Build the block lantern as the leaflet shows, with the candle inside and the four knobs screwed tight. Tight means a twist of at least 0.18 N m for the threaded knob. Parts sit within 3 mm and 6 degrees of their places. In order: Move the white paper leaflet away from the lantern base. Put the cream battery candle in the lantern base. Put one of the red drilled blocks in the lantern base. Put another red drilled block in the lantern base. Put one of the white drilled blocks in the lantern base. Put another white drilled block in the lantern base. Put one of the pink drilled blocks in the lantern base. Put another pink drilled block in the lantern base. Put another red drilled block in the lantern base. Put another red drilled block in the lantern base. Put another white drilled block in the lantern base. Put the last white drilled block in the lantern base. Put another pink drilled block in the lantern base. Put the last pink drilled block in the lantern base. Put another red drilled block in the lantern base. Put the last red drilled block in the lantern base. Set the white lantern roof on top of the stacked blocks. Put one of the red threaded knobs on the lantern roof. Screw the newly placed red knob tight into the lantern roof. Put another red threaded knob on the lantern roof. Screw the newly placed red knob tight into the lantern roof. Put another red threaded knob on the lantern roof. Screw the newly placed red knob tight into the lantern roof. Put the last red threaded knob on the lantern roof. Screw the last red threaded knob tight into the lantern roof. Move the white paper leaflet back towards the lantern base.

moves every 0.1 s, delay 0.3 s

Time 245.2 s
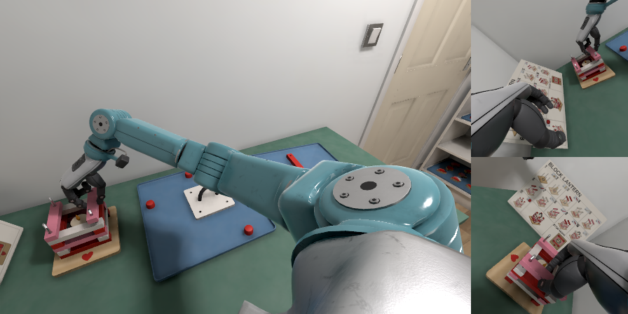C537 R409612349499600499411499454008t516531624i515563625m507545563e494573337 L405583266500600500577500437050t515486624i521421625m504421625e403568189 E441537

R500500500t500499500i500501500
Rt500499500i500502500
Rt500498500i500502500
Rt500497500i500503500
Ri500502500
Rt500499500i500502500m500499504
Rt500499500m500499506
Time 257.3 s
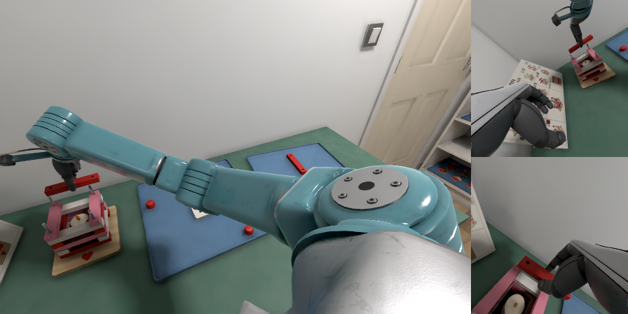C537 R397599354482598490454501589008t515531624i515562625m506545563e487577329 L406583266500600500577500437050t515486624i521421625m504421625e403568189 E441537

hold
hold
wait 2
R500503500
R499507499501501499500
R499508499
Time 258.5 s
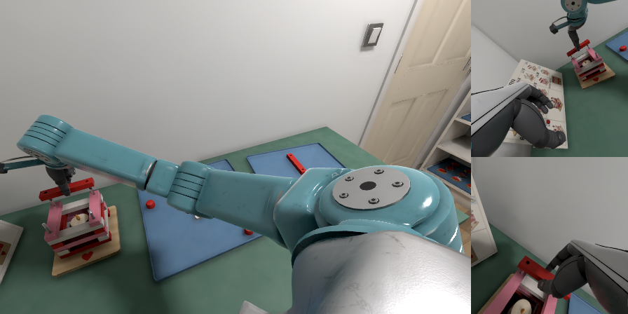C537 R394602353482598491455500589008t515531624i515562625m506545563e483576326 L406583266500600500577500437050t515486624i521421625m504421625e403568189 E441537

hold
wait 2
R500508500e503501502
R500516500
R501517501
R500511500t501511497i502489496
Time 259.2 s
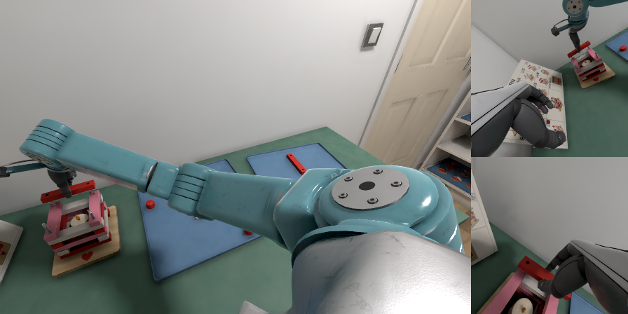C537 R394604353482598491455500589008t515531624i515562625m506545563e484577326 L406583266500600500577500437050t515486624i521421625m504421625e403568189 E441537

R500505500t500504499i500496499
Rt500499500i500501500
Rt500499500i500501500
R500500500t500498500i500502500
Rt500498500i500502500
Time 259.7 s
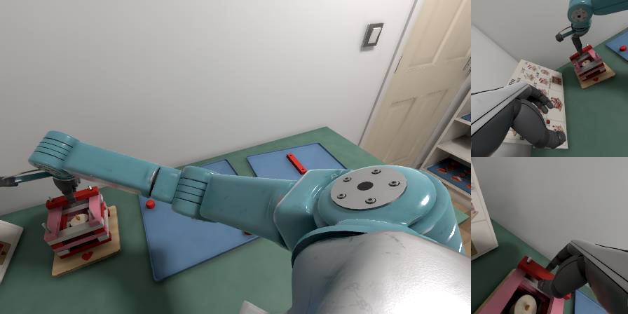C537 R394610353482598491455500589008t515530624i515563625m506545563e485579326 L406583266500600500577500437050t515486624i521421625m504421625e403568189 E441537

Rt500497500i500503500
Rm500500501
Rm500499505
Rm500499506
hold
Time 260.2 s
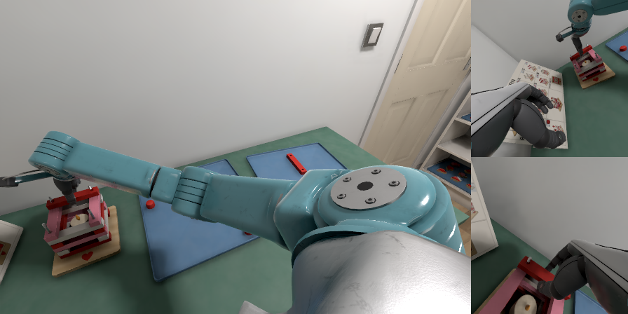C537 R394610353482598491455500589012t515528624i515565625m506545563e485579326 L406583266500600500577500437050t515486624i521421625m504421625e403568189 E441537

Rm500498505
Rm500498504
Rm500499504
hold
hold
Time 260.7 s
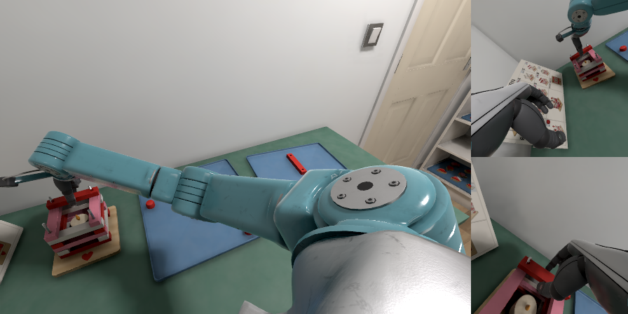C537 R394610353482598491455500589015t515526624i515568626m506543569e485579326 L406583266500600500577500437050t515486624i521421625m504421625e403568189 E441537

R500486500m500501501
R502473501m500501501
R513469505500504500500m500501501
R526476510500508500500m500501501
R539490516500512500500
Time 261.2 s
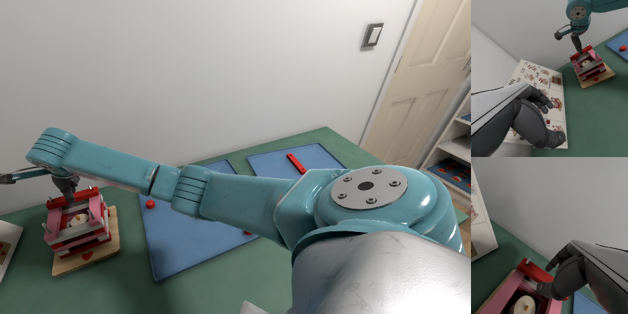C537 R394606353482598491455500589014t515526624i515568626m507543573e485578326 L406583266500600500577500437050t515486624i521421625m504421625e403568189 E441537

R547502519500514500500
R551508520500516500500
R553509520500516499500e536514513
R553509520499516499500e537511512
R552509521499516499500
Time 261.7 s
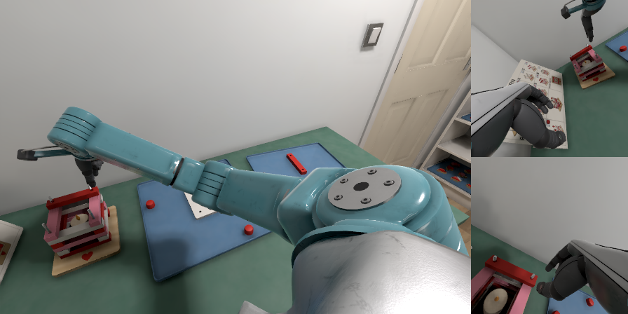C537 R409599360480598494469499595015t515526624i515568626m507544574e493581332 L406583266500600500577500437050t515486624i521421625m504421625e403568189 E441537

R552509521500516499500
R552509520500516500500
R552509520500516500500
R552509521500516499500
R552509521500516499500
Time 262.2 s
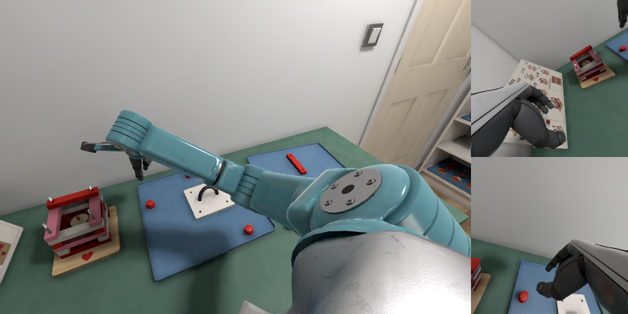C537 R436603371480598500498500600015t515526624i515568626m507544574e512587338 L405583266500600500577500437050t515486624i521421625m504421625e403568189 E441537

R551509520500516499500e535500503
R551509520500516500500e535498502
R551509520500516500500
R551509520500516499500
R551509520500516499500
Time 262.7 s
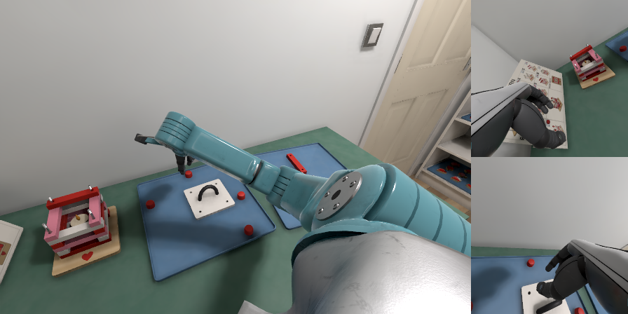C537 R466608383481598507530500595015t515526624i515568626m507544574e532590340 L406583266500600500577500437050t515486624i521421625m504421625e403568189 E441537

R551509520500516500500
R551509520500516500500
R551510520500516499500
R551510520500516499500e522496495
R551509520500516499500e520496495
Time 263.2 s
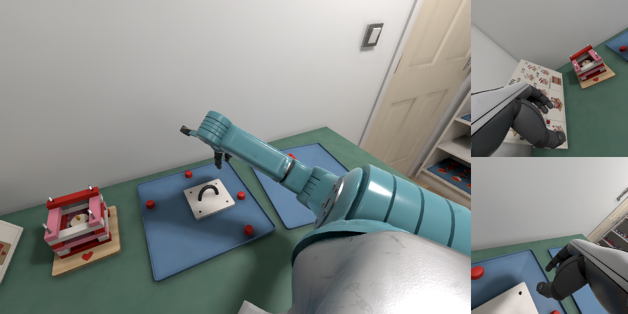C537 R493613395482598512556500583015t515526624i515568626m507544574e549589338 L405583266500600500577500437050t515486624i521421625m504421625e403568189 E441537

R551509519500516500500e517497495
R550510520500516500500e514498495
R550510520501516499500e511497497
R551509520501516499500
R551509520500516499500
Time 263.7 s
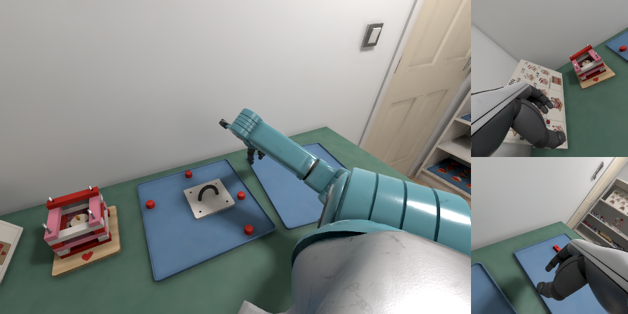C537 R521618406486598515578501563015t515526624i515568626m507544574e560588335 L406583266500600500577500437050t515486624i521421625m504421625e403568189 E441537

R550510520500516500500
R548510519501515500500
R539508515501512499500
R528505511500509499500
R515502507
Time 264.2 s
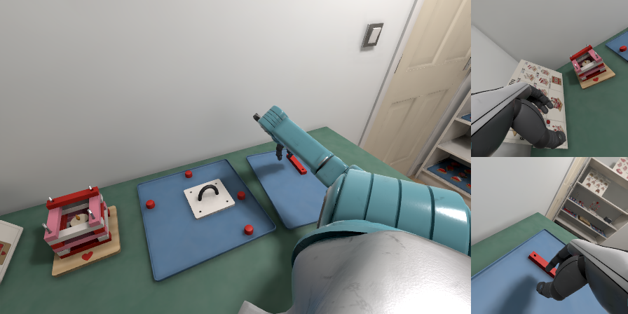C537 R548623417492598519593501538015t515526624i515568626m507544574e564586335 L406583266500600500577500437050t515486624i521421625m504421625e403568189 E441537

hold
R500500500
hold
R500500500500501500500
R500500500
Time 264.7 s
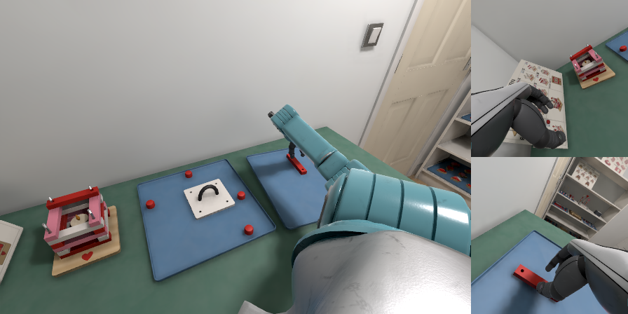C537 R558625421494598519596500528015t515526624i515568626m507544574e564584336 L406583266500600500577500437050t515486624i521421625m504421625e403568189 E441537

hold
hold
R500507500501498500500
R500514501501496500500
R500517501
R500516501500498500500e500501498
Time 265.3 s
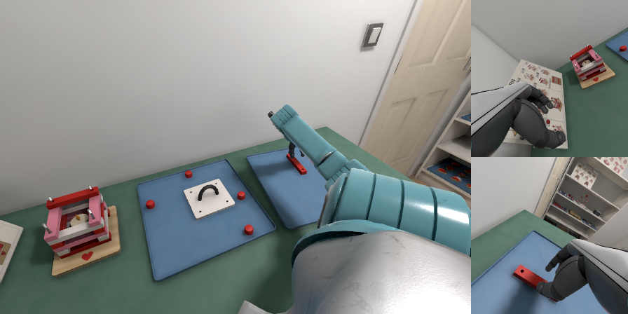C537 R558625421494598520596500527015t515526624i515568626m507544574e563584337 L406583266500600500577500437050t515486624i521421625m504421625e403568189 E441537

R500514500
R500511500
hold
R500502500
hold
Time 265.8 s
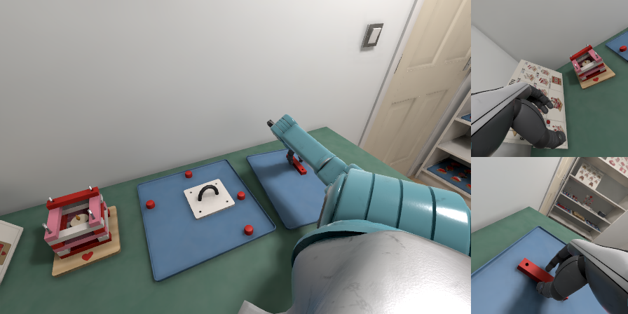C537 R558633422494598520595500531015t515526624i515568626m507544574e563586335 L405583266500600500577500437050t515486624i521421625m504421625e403568189 E441537

Rt500505500i500495500
hold
Ri500494500
Rt500504500i500497500
Rt501504499i501494498
Rt501510497i502489496m500500497
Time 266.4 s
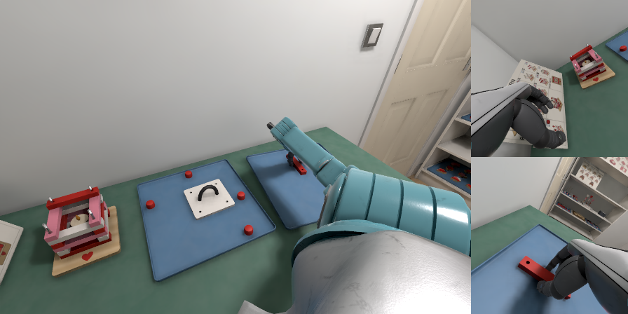C537 R558635422494598520595500531010t515529624i515565626m507544574e563586335 L405583266500600500577500437050t515486624i521421625m504421625e403568189 E441537

Rt502515495i503484494
Rm500500497
Rt501516495m500500497
Rm500500497
Rm500500497
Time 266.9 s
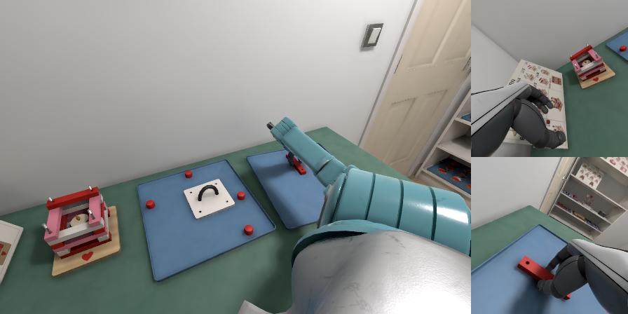C537 R558635421494598520595500531008t515530624i516562625m507544571e563586335 L405583266500600500577500437050t515486624i521421625m504421625e403568189 E441537

hold
Rm500500497
hold
hold
R499488500m500500497
R496476498500499500500
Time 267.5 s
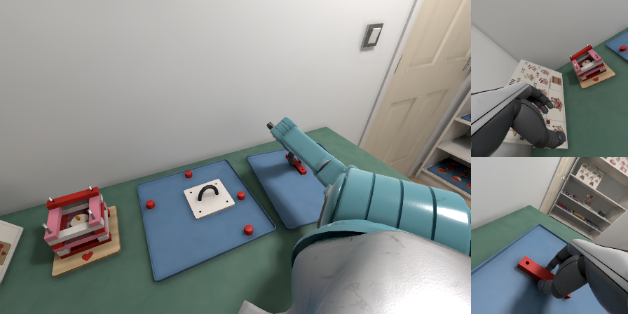C537 R558635422493598520595500531007t515531624i516562625m507544567e563586335 L405583266500600500577500437050t515486624i521421625m504421625e403568189 E441537

R485474491500495500500
R472480483500490500500t502515495m500501499
R461488478500486500500
R456494475500484500500e505507491
R454496474499483500500e503506493
